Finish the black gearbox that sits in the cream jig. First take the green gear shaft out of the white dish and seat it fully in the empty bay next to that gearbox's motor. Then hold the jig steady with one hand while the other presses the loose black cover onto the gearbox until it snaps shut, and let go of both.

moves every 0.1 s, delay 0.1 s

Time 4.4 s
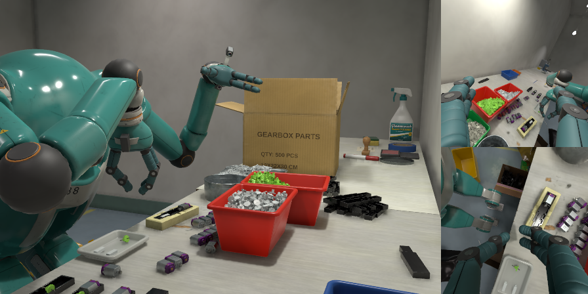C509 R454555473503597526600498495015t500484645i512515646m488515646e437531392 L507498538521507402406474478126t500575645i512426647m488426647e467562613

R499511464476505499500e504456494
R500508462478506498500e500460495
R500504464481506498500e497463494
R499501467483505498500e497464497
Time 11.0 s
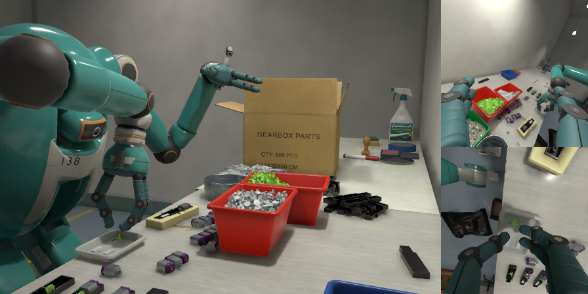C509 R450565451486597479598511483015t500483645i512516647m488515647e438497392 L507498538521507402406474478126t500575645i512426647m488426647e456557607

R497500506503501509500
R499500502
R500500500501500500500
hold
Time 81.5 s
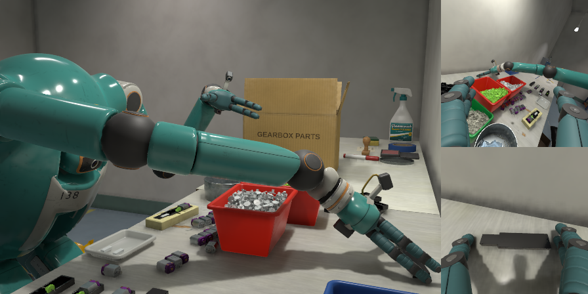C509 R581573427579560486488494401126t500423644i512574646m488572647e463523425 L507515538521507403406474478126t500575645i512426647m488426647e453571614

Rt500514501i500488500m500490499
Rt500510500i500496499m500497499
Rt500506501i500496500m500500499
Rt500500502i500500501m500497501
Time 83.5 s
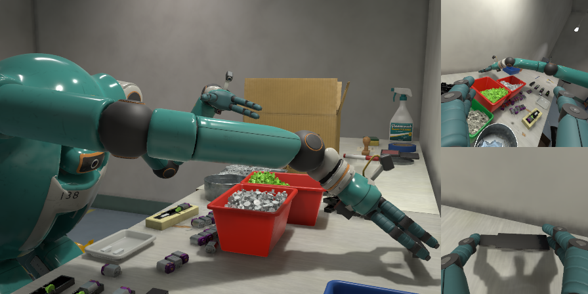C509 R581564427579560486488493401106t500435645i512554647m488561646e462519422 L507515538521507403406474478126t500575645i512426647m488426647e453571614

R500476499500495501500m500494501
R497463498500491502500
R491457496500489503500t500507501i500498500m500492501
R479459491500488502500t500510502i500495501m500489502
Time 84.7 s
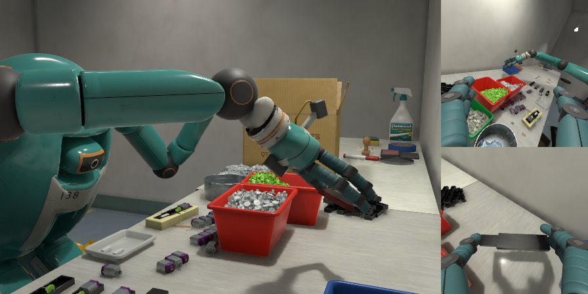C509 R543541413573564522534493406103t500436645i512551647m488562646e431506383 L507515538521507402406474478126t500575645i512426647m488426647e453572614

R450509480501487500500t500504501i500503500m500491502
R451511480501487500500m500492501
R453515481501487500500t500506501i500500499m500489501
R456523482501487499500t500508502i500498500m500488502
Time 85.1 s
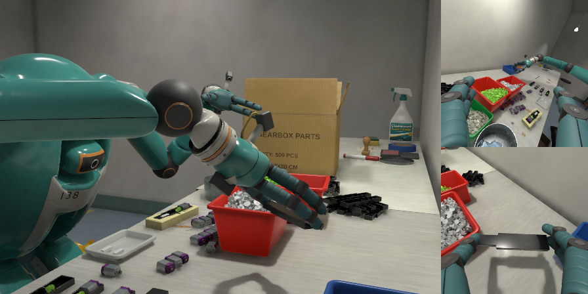C509 R522545405568564536551493414105t500435645i512554647m488561646e411508373 L507515538521507402406474478126t500575645i512426647m488426647e453571614

R461530484501487499500t500509501i500497500
R472538489502488499500t500508501i500499500m500489501e482514497
R484542493502489498500t500507501m500489501e494520499
R494538497501491498500t500506501i500501500m500490501
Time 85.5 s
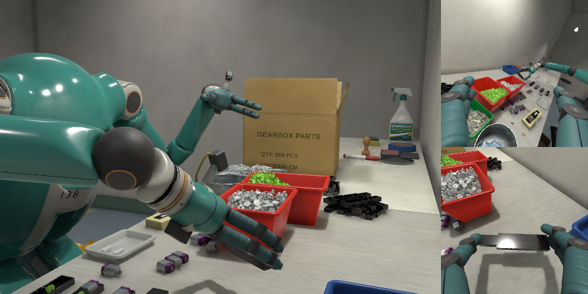C509 R507559400562562549566493425104t500436645i512552647m488561646e397512370 L507515538521507402406474478126t500575645i512426647m488426647e453571614

R498529499500493499500t500505501i500502500
R500517500t500504501i500503500m500492501
R500512500
R501507500500500500500t500504501
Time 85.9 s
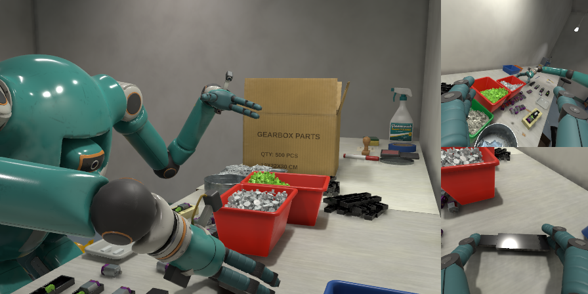C509 R506570399559560554572492431105t500435645i512554647m488561646e398520371 L507515538521507403406474478126t500575645i512426647m488426647e454572614

R501506500t500506501i500499500m500491501
R500505500t500508502i500498500m500490502
R500504500t500509502i500497500m500489502
hold
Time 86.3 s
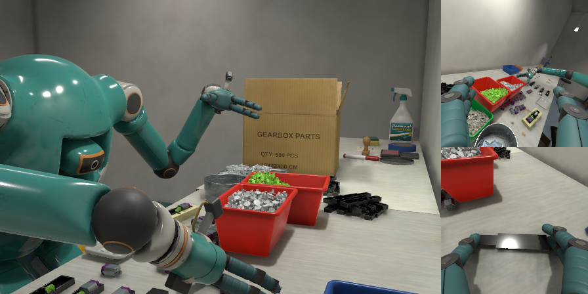C509 R506572399559560554572493431105t500435645i512553647m488561646e399522371 L507515538521507403406474478126t500575645i512426647m488426647e454572614

Ri500499500
Rt500508501m500490501
Rt500507501i500501500
Rt500505501m500493501
Rt500502501m500498501
Rt500499500m500501500
Rt500498500i500502500m500502500
Rt500496500i500504500m500503500
Rt500495500i500505500m500504500
Rt500488499i500516500m500511500
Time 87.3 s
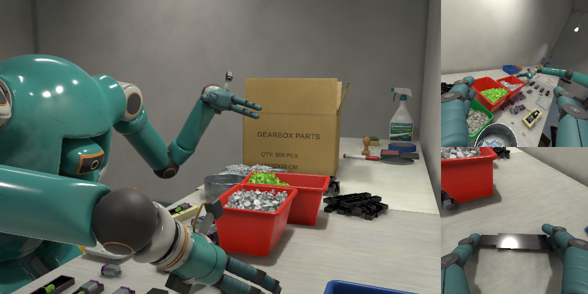C509 R506572399559560554572493431108t500434645i512554647m488564646e399522371 L507515538521507403406474478126t500575645i512426647m488426647e454572614

Ri500515500m500509501
Rt500491498i500513499m500505500
Rm500500501
R499501500t500500499
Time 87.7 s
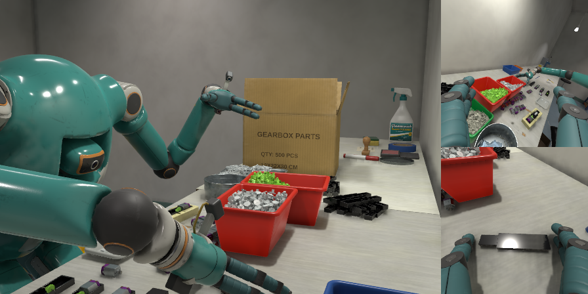C509 R506573399559560554572493430126t500423644i512570647m488574646e399522371 L507515538521507403406474478126t500575645i512426647m488426647e454572614

R499495500t500502501
R499488500t500503502m500499500
R500481500t500503502
R500479500499501501500t500507501i500496500m500496500
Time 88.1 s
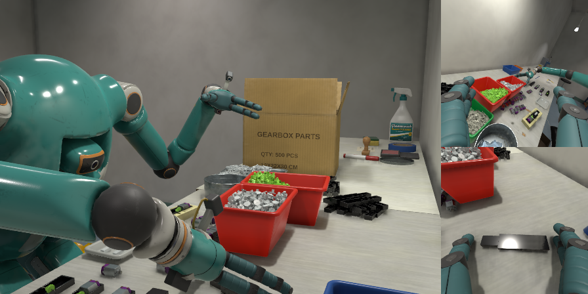C509 R506570399559560554572493431126t500423645i512572647m488573647e399521371 L507515538521507403406474478126t500575645i512426647m488426647e454572614

R500485501497509504500t500513500i500488500m500488500
R500493502496518508500m500488500
R499495502495521509500t500510499i500489499m500489499
R499495501495522508500t500507500i500489500m500490500
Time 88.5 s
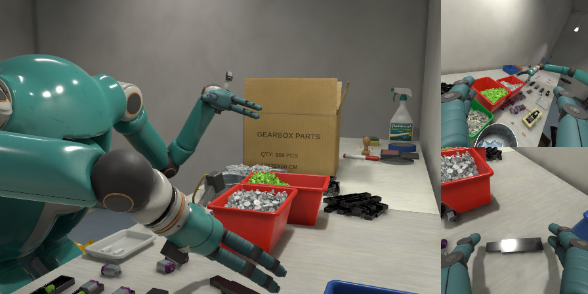C509 R506564400561566544562494422110t500435646i512562647m488563647e397513370 L507515538521507403406474478126t500575645i512426647m488426647e454572614

R500495501496523507500t500506500i500489500m500489500
R500495502496523506500t500506500i500488500m500488500
R500496502495524505500t500507500i500488500m500489500
R500496501495525504500t500508500i500488500m500488500e512495502
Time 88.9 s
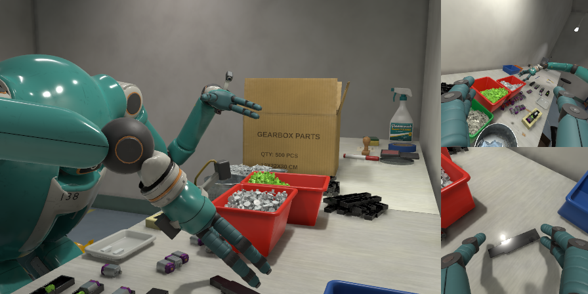C509 R506562400564574518534494406089t500443646i512549647m488550647e397505370 L507515538521507403406474478126t500575645i512426647m488426647e454572614

R501495501496525502500t500508500i500488500m500488500
R501495502495525501500t500509500i500488500m500488500
R500497502495525500500t500509500i500488500m500488500
R501496502495525499500t500509500i500495500m500495500
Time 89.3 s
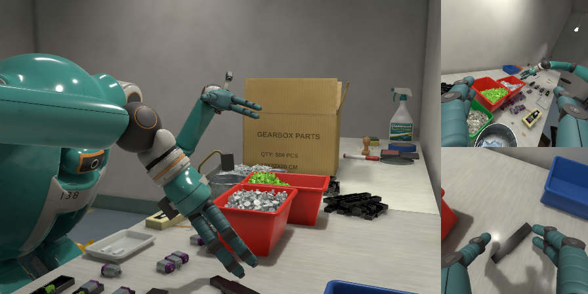C509 R506560400563577490499488401065t500453646i512535647m488536647e404505372 L507515538521507403406474478126t500575645i512426647m488426647e453572614

R500497502495525498500t500511500i500495500m500495500
R499500503494525497500t500512500m500496500
R498503503494524496500t500501500m500498500
R499504503494523495500t500503499i500495499m500494499e532511515
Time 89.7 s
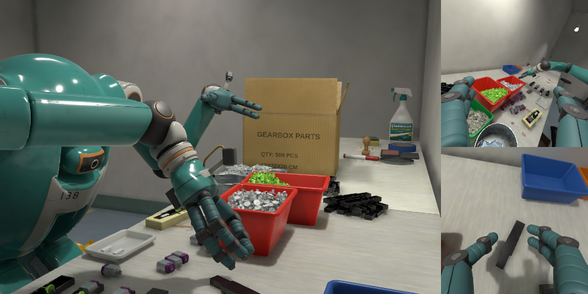C509 R505559400556574462463481409046t500465646i512528647m488529647e416509375 L507515538521507403406474478126t500575645i512426647m488426647e453572614

R499503502495516496500t500505500i500499500m500499500
Rt500506499i500497499m500497499
Rt500501500i500502500m500501500
Rt500502500
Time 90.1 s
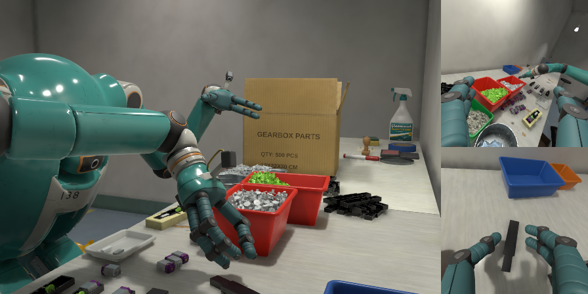C509 R505560401549568445442478421038t500470645i512525646m488526646e425513379 L507515538521507403406474478126t500575645i512426647m488426647e453571614

hold
R502506499
R504514497500501500500m500501500
R504520496
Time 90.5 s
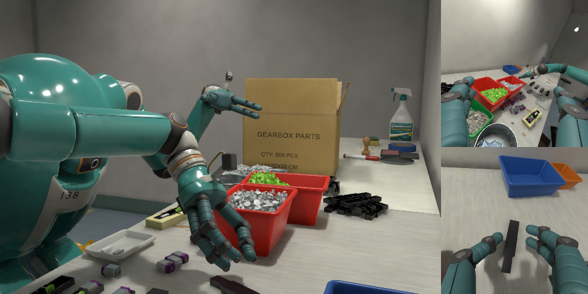C509 R505562400549568445442478421037t500472645i512527646m488526646e425513379 L507515538521507403406474478126t500575645i512426647m488426647e453571614

R504521496
R502518498
R501514499
R501510500
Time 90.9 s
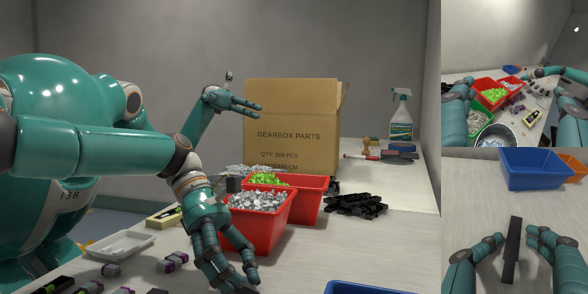C509 R507570399548568445441478422037t500472645i512527646m488527646e426517380 L507515538521507403406474478126t500575645i512426647m488426647e453571614

R500508500
R499506499500501501500
R499506499t500498501
Rt500497501
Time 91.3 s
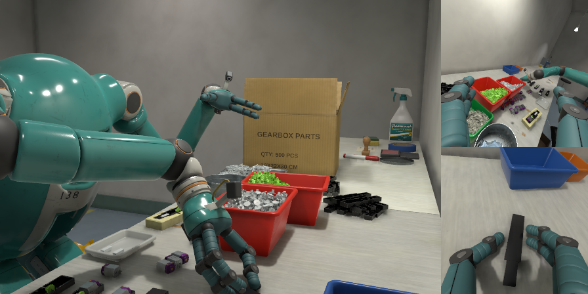C509 R507572399549568445441479422035t500474645i512527646m488527646e426519380 L507515538521507403406474478126t500575645i512426647m488426647e453571614

hold
Rt500496501
R499505499t500495502
Rt500499501i500498500m500498500
R500504500t500509501i500490500m500490500
Rt500510501i500489500m500489500
Rt500504500i500496500m500496500
Rt500503499i500497499m500497499
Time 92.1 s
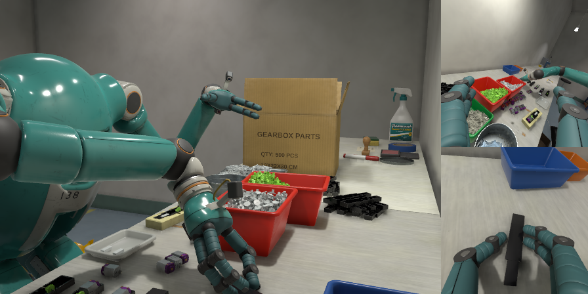C509 R507572400548568445441479422022t500480645i512520646m488520647e427519381 L507515538521507403406474478126t500575645i512426647m488426647e453571614

Rt500507497i500496498m500494498
Rt500510496i500493497m500492497
R499500499i500494498
R499496499m500490497
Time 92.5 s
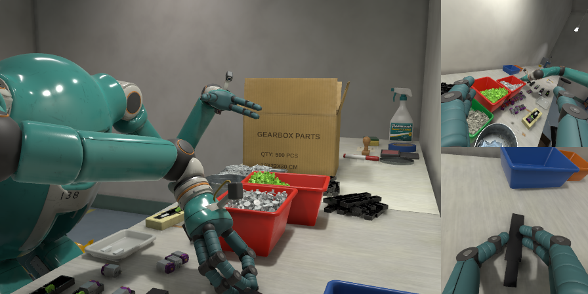C509 R507572400548568445441479422017t500483644i512515645m488520646e427519381 L507515538521507403406474478126t500575645i512426647m488426647e453571614

R499491500t500505499i500499501m500491498
R500488500t500502500i500503501m500493498
R500484500i500503501m500496499
R500481500t500501500i500501501m500499500
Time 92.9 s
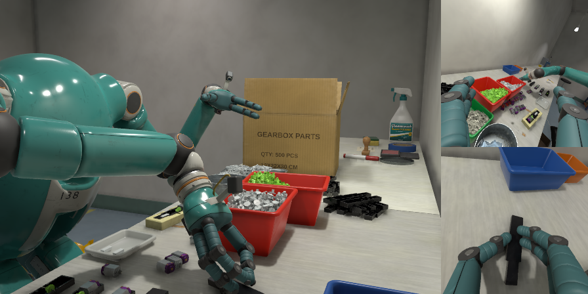C509 R507569399548568445441478422009t500487643i512512644m488514645e427518380 L507515538521507403406474478126t500575645i512426647m488426647e453571614

R500485500t500497502i500503502m500503502
R500494500t500498501i500502501m500502501
Rt500503500i500498500m500498500
Rt500499500i500501500m500501500
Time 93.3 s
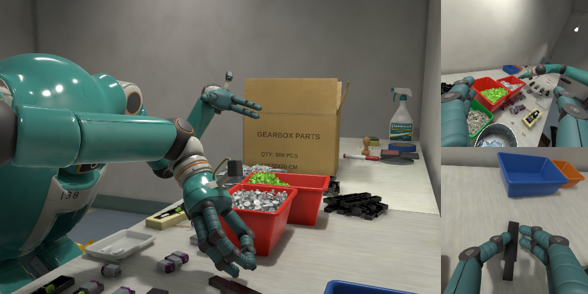C509 R507563399548568445441478422013t500485645i512516646m488515646e426515380 L507515538521507403406474478126t500575645i512426647m488426647e453571614

Rt500503499i500497499m500498499
Rt500499500i500500501m500501500
Rt500504499i500497499m500497499
R500502500499500498500t500502500i500498500m500498500
R499505501496499495500t500497501i500503500m500503501
R498508502494498493500t500488501i500510501m500510501
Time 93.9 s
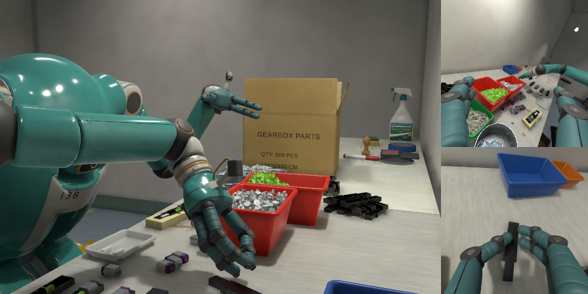C509 R507564399548567444441478423007t500489644i512513646m488513645e426515380 L507515538521507403406474478126t500575645i512426647m488426647e453571614

R497508501494497492500t500486501i500512501m500512501
R498508501494497491500
R498510500494498492500
R499511501495499494500
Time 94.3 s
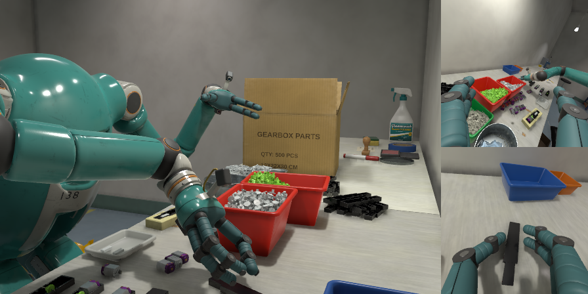C509 R506567400558556440441478422030t500476645i512523647m488524646e425519380 L507515538521507403406474478126t500575645i512426647m488426647e453571614

R499512501
R499511500
R499510499e502499501
R500507499e503495501
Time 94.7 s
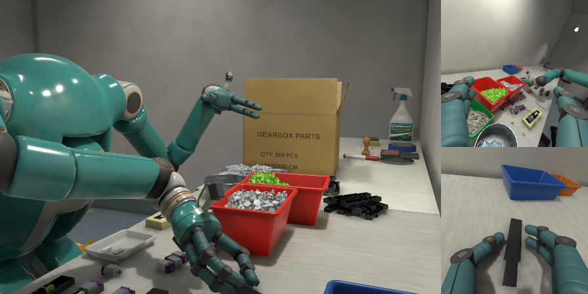C509 R506571400561550439440478423034t500474645i512525647m488525647e425523380 L507515538521507403406474478126t500575645i512426647m488426647e453571614

hold
hold
Rt500501501i500496500m500497500
Rt500510501i500489500m500489500
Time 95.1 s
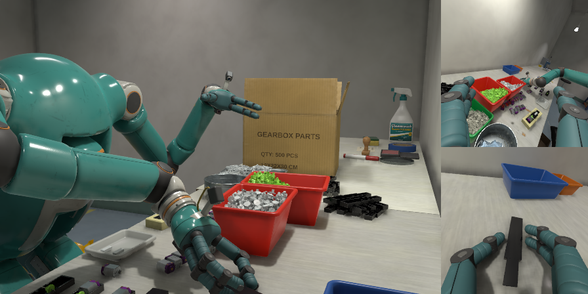C509 R506572400561550439440478423033t500475645i512525647m488525647e426522380 L507515538521507403406474478126t500575645i512426647m488426647e453571614

Rt500501500i500497499m500498499
Rt500506498i500495498m500495498
Rt500509497i500492498m500492498
Rt500510497i500492498
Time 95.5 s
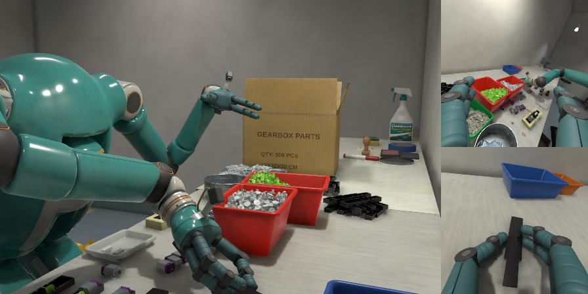C509 R506572400561550439440478423022t500480645i512519646m488520646e426522380 L507515538521507403406474478126t500575645i512426647m488426647e453571614

hold
Rt500506498m500492498
Rm500491498
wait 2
R500499500
